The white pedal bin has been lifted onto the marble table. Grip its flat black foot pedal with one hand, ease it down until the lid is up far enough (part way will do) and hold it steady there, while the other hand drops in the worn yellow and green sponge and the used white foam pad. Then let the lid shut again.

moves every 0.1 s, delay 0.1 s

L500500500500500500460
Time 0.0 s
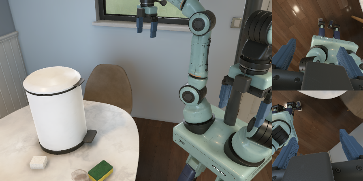C529 R513572518500600500441500580094e568549481 L571585372500600500440500580094e634550405

R496508495 L497503501501500501460
R490520488500499500500 L493507504502499502460
R483535478500498500500 L487515507503498504475
R476547471500497500500 L480522511504497505500
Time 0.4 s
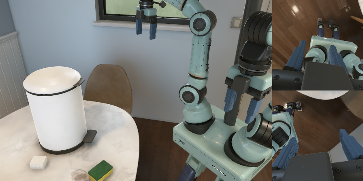C529 R511577515500600500440500580094e569549479 L569587373498600502440497580036e634550405

R472556466500497500500 L473529514505496507500
R470560463500497500500e502500491 L468535517507495509500
R470561462500497500500e497500493 L464539519508495510500
R470561461500497500500e493500495 L463541520509495511500
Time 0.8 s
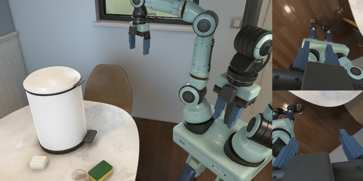C529 R503594504501600500437500578094e571549477 L561597377490599508437488577036e634550404

R470561460500497501500e489500500 L462541520509494511500
R470560459500497501500e484500504 L462541521509494511500
R470559457499497501500e480501507 L461541521508494511500
R471557455499497500500e475501509 L461541520508494511500
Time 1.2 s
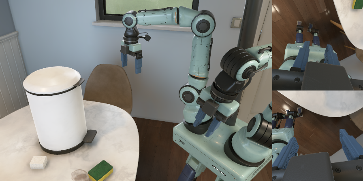C529 R493613492500600500435500576094e566549477 L549609384479596516435474571036e632550400

R471555452499496500500 L461542520508494511500
R472553450 L462541520509495511500
R473551447500496501500 L462541520509495511500
R473550445500497501500 L461541520509495511500
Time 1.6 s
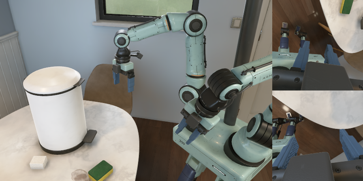C529 R485629477501600500432500574094e556550482 L537622389467592522434461564036e628551391

R475548443500496501500 L461541520508494511500
R475545441 L461540520508494511500
R475542438499497501500 L461540520508494512500
R475540436499497501500 L461539520509494512500
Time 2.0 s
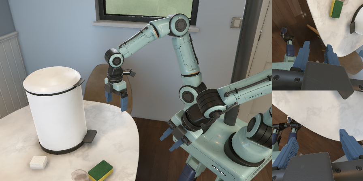C529 R477644460501600501430500571094e538556493 L525635395456585527435449556036e620555377

R475539434499497501500 L461539521509495512500
R476539434499497501500 L461539521509495511500
R477540434499497501500 L461540521509495511500
R478541435500497500500 L461541521509495511500
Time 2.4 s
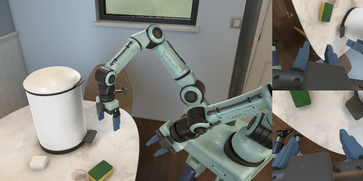C529 R470655440500600500427500569094e514573496 L513647401444577532439436547036e608562365

R480546440500497500500 L464539519508495510500
R482553448500497500500e457551463 L468535517507495509500
R487557462500497501500e467546470 L474529513505496508500
R492555476500497501500e476539480 L480522510504497506500
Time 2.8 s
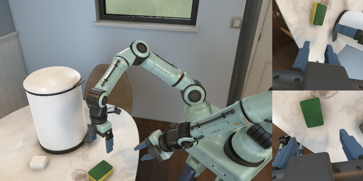C529 R464672422500600500425500566094e500588485 L502659407435567535444426538036e593568364

R496543489 L487515506503498504500
R499526495
L497503501
L499501501500500501500
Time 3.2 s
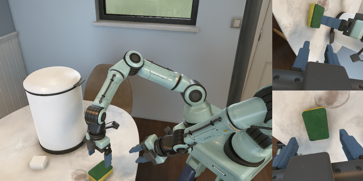C529 R463681420500600500424500565094e496595482 L500661408433565535446424535036e588571364

hold
hold
hold
R500502500
R499511500
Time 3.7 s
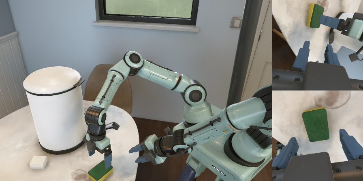C529 R463681420500600500424500565094e496595482 L500662408432564535446424536036e587571364

R499522499
R499535498
R499542497
R499541497
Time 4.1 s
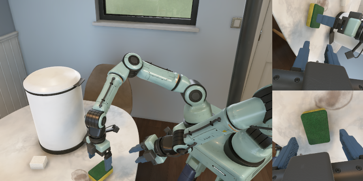C529 R463688420500600500424500565094e494599480 L500662408432564535446424536036e587571364

R499535498
R499527499
R500521500
R500514500
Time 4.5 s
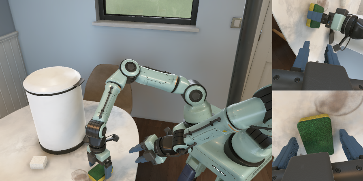C529 R463698419500600500424500565094e492605478 L500662408432564535446424536036e587571364

hold
hold
R500501500500500500460
R500500500500500500460
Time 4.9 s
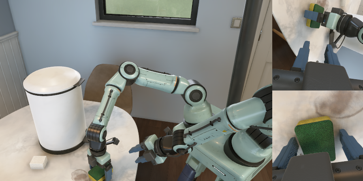C529 R463701419500600500424500565094e492606478 L500662408432564535446424536036e587571364

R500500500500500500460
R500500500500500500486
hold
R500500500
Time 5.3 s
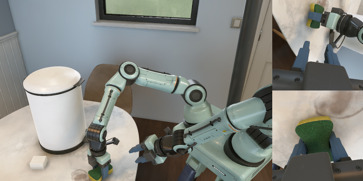C529 R463701419500600500424500565049e492606478 L500662408432564535446424536036e587571364

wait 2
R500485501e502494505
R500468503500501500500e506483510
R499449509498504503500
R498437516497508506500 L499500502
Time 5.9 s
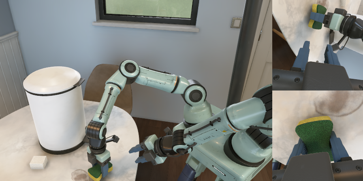C529 R463694420499600500424500566057e493602480 L500662408432564535446424536036e587571364

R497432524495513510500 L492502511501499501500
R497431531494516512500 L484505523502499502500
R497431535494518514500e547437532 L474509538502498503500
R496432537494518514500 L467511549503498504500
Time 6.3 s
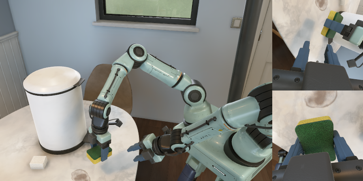C529 R462673428487599495435496576064e504583489 L496663413431563536447422534036e582572367

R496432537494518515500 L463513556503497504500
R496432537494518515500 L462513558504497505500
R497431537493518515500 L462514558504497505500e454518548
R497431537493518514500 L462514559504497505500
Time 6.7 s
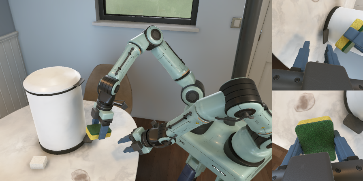C529 R460652439470595492452492587049e523565495 L484667430427558536450419530036e567576380

R496431538493518514500 L461514559504497505500
R496431538494519514500 L461513559503497505500
R496430538494519515500 L461514559504497505500
R496429538494519515500 L461515558504497505500
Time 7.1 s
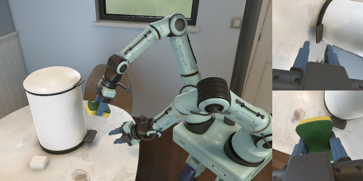C529 R459631451455589493471493596049e547552488 L472671448423553536453415525036e555584395

R496429539493518515500 L463523554504497506500
R496430539493518515500 L465531547504497506500
R497438535494516513500 L473537534504498505500
R498448529495514511500 L481537521503498504500
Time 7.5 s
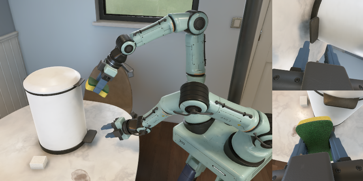C529 R458610463441581496491497600049e564549483 L461679463419547536457412520036e547597408

R499465519497509507500 L489527510
hold
hold
L499502500501500500500
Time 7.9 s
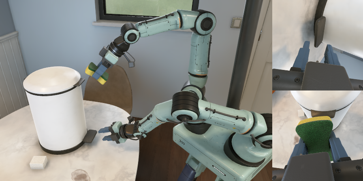C529 R458602467436577499498500600049e568549483 L459686466418545535459411519036e544604410

hold
hold
hold
L490507504
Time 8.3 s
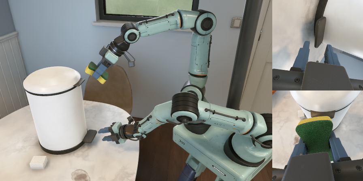C529 R458602467436577499499500600049e568549482 L458686466418545536459411518036e543605409

L480514509
L472519512
L471518513
L475515511
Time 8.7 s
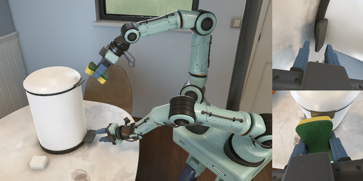C529 R458602467436577499499500600049e568549482 L452690469418545536459411518036e542612413

L481511508
L488507505
hold
hold
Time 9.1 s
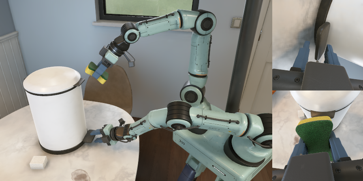C529 R458602467436577499498500600049e568549482 L447693471418545536459411518036e541618416

L499500501500500500489
L500500500
L500500500500500500487
hold
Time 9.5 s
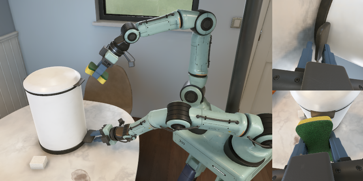C529 R458602467436577499498500600049e568549482 L447693471418545536459411518014e541618416

hold
hold
L502504499499500500496
L502506499
L503509499499500500500
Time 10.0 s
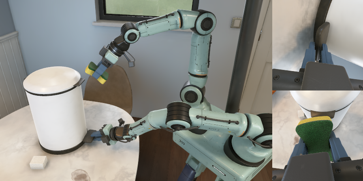C529 R458602467436577499498500600049e568549482 L447693471418544536460410517014e541619416

L503513499499500500500
L503515498499500500500
L503518499499501500500
L503520499499501500500
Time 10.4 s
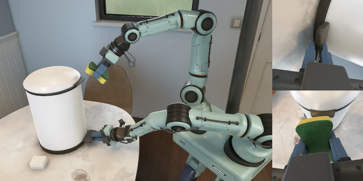C529 R458602467436577499498500600049e568549482 L447694471416540536463409516014e540621415

L503521499
L503522499499501499500
L503521499e500511504
L503520499498501498500
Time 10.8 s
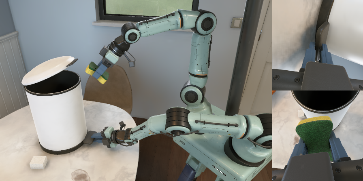C529 R458602467436577499498500600049e568549482 L446696471415537536466407515014e540625415

L503518499
hold
L503513499498501497500
hold
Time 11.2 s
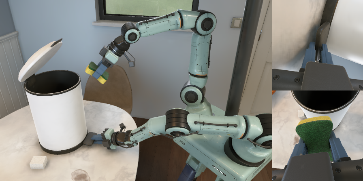C529 R458602467436577499498500600049e568549482 L446698471414537536466407515014e540626416

hold
hold
R486500503
R473500506
R455500509
